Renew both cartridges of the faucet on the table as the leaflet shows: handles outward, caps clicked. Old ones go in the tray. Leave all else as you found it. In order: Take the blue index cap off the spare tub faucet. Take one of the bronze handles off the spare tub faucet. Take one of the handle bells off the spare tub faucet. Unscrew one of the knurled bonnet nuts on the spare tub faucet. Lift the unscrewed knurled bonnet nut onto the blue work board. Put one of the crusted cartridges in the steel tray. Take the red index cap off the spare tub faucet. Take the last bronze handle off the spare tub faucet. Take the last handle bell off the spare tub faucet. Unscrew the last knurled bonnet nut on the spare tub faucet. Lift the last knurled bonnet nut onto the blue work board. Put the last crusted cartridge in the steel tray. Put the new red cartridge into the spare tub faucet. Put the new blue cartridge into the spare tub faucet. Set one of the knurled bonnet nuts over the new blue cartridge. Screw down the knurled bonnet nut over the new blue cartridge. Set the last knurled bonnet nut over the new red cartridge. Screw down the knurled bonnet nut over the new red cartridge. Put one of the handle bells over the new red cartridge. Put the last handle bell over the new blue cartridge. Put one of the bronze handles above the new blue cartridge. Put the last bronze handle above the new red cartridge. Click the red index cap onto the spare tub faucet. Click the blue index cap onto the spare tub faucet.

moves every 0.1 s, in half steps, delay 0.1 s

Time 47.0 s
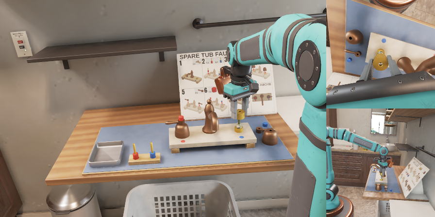C526 R562623476500600500412500453037

R527462468500512500500
R550496445500522500500
R570532424500532500500
R581552414500540500500
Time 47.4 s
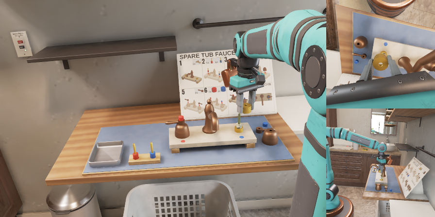C526 R569620468499600500407499464037

R582570412501546498500
R577582415499548498500
R565596428499544498500
R550602445501536498500
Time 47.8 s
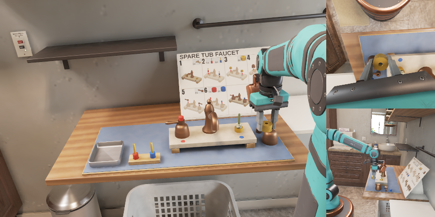C526 R583634454499600500400499491037

R530596467501524498500
R513580483
R503552495
R501530498
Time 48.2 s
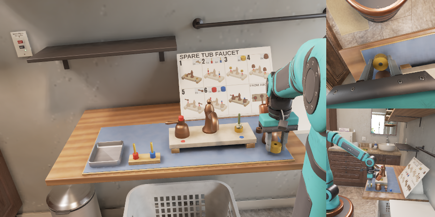C526 R586649450500600500400500501037

hold
hold
hold
R499500498500500500513
hold
